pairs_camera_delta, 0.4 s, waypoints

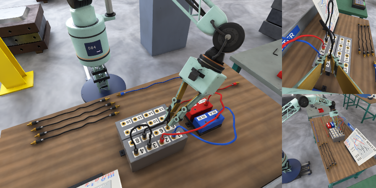R 120 97 653, -44 79 43, -55 -61 57, 14. Base. Camera 721, -3 -68 -73

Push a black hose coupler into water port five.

position x=+0 y=+9 z=+10 rotation rx=+0.0 ry=+0.3 rz=-0.3 grip=-14 | base forward=+0 left=+0 turn_left=+0.0
